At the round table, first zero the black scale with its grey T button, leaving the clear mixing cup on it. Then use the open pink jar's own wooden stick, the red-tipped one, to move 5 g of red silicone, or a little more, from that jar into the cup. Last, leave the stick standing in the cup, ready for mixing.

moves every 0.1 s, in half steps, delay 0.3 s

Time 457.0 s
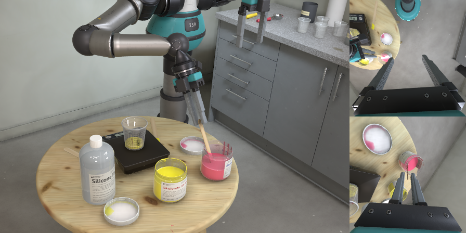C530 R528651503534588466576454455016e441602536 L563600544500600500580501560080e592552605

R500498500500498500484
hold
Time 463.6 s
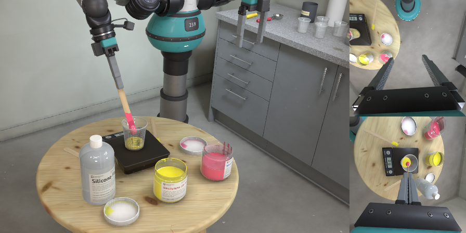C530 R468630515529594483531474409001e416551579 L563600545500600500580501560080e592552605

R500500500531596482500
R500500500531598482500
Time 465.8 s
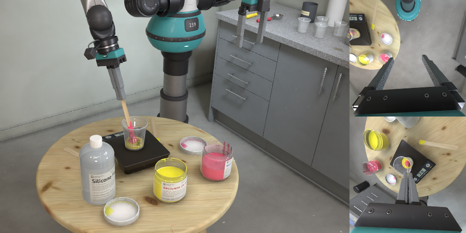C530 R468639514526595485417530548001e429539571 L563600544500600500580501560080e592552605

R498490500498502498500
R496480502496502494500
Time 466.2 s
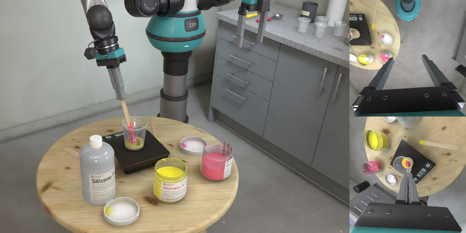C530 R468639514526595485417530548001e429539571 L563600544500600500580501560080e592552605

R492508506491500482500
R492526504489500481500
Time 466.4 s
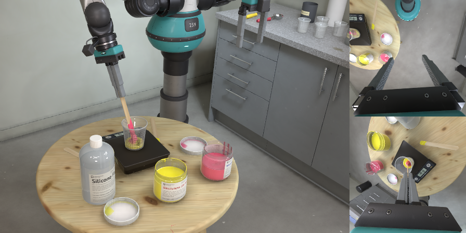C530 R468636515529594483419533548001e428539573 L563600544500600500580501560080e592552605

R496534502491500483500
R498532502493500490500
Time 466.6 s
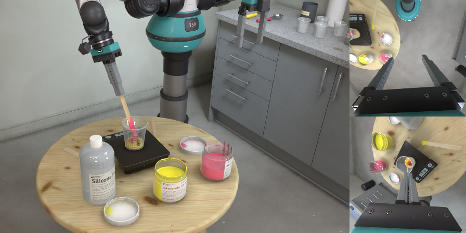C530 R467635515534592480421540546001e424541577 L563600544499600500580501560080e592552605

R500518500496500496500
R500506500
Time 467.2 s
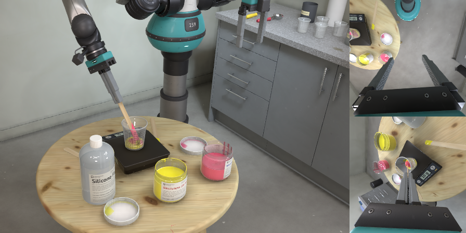C530 R466642516544586475425551543001e417549580 L563600544499600500580501560080e592552605

hold
hold
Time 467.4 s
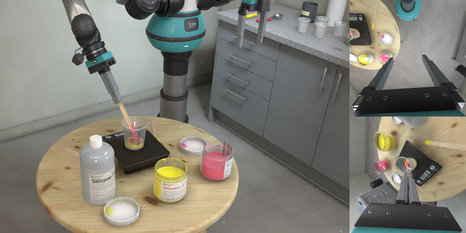C530 R466642516544586475425550543001e417549580 L563600544500600500580501560080e592552605

hold
hold
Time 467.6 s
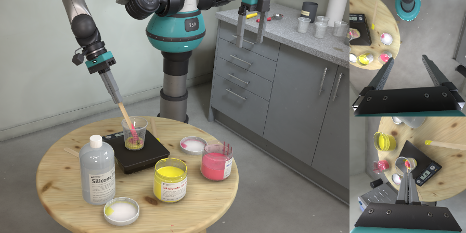C530 R466642516544586475425550543001e417549580 L563600544500600500580501560080e592552605

R500500500500500500529
hold
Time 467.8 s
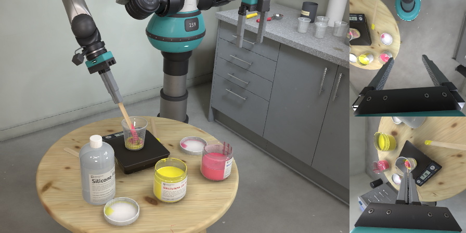C530 R466642516544586475425550543001e417549580 L563600544500600500580501560080e592552605

hold
hold
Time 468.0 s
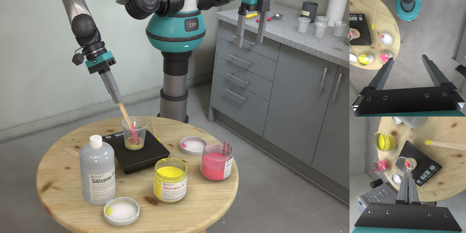C530 R466642516544586475425550543001e417549580 L563600544500600500580501560080e592552605

hold
hold
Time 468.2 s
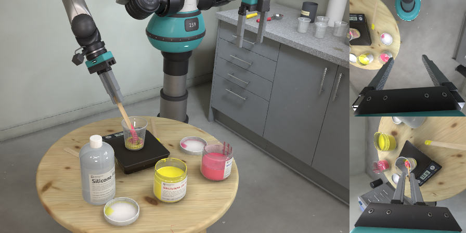C530 R466642516544586475425550543017e417549580 L563600544500600500580501560080e592552605

R494488504500500498503
R483470509
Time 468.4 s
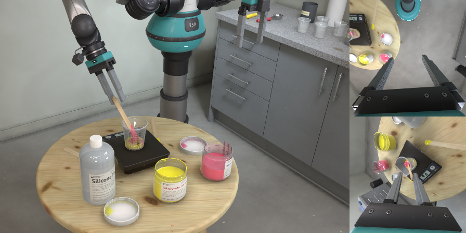C530 R466642516544586475425550543030e417549580 L563600544500600500580501560080e592552605

R475454515500500500504
R473444517
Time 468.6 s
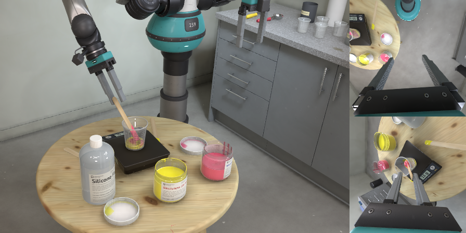C530 R466642516544586475425550543030e417549580 L563600544500600500580501560080e592552605

R475434517500500500508
R473426515
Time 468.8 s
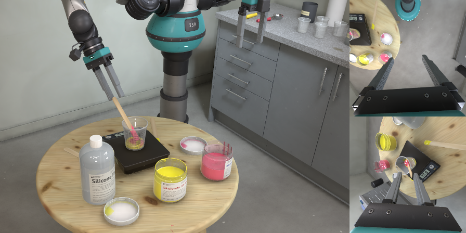C530 R464638517544586475426551543036e416549583 L563600544500600500580501560080e592552605

R475426515500500500505e499496550
R481436513e494508542
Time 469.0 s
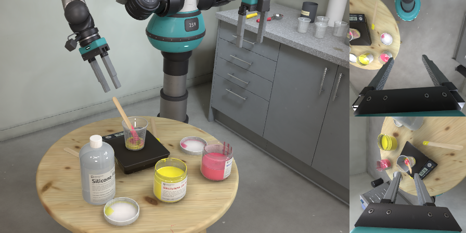C530 R461631519544586475426551543041e416547589 L563600545500600500580501560080e592552605

R487458509e493512526
R494484504
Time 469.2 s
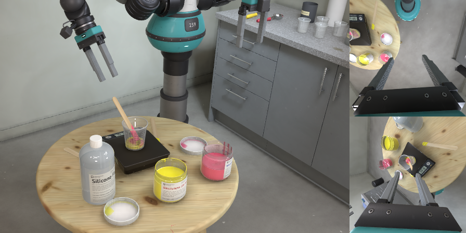C530 R458623520544586474426551543049e417545595 L563600544500600500580501560080e592552605

hold
hold
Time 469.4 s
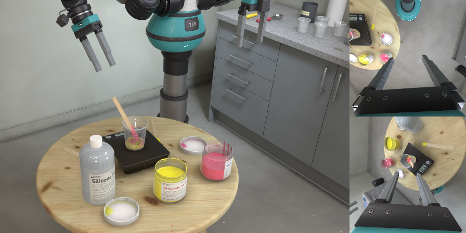C530 R456617522544586474426551543050e416546600 L563600545500600500580501560080e592552605

R500500500
hold
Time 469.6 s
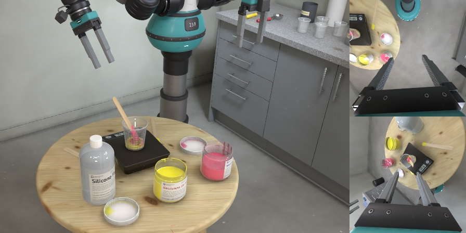C530 R456615522544586474426551543050e416547602 L563600544500600500580501560080e592552605

hold
hold
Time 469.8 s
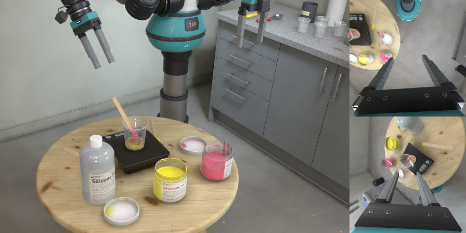C530 R456616522544586474426551543050e416547602 L563600544500600500580501560080e592552605

hold
hold
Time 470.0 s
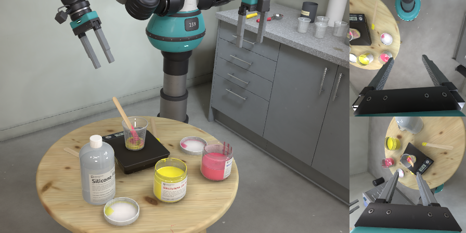C530 R456615522544586474426551543050e416547602 L563600544500600500580501560080e592552605

hold
hold
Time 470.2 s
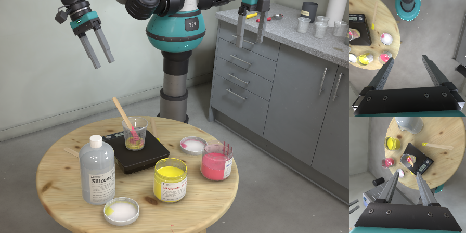C530 R456615522544586474426551543050e416547602 L563600544500600500580501560080e592552605

hold
hold
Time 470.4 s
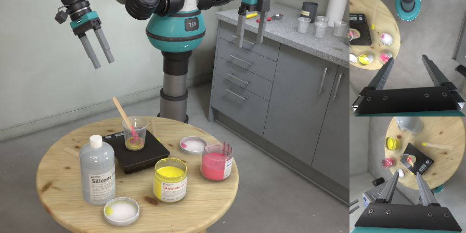C530 R456615522544586474426551543050e416547602 L563600544500600500580501560080e592552605

hold
hold
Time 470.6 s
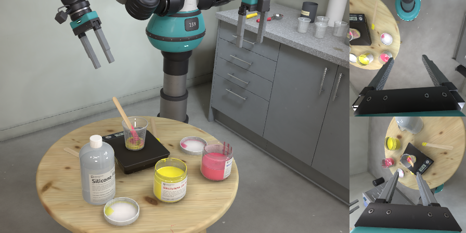C530 R456615522544586474426551543050e416547602 L563600544500600500580501560080e592552605

hold
hold
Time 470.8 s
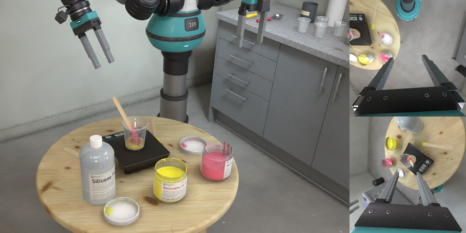C530 R456615522544586474426551543050e416547602 L563600544500600500580501560080e592552605

hold
hold
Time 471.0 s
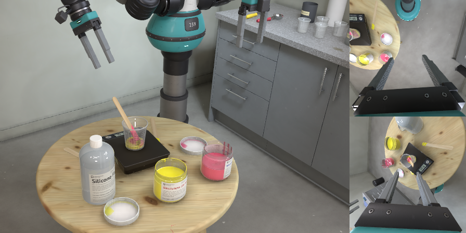C530 R456615522544586474426551543050e416547602 L563600544500600500580501560080e592552605

done
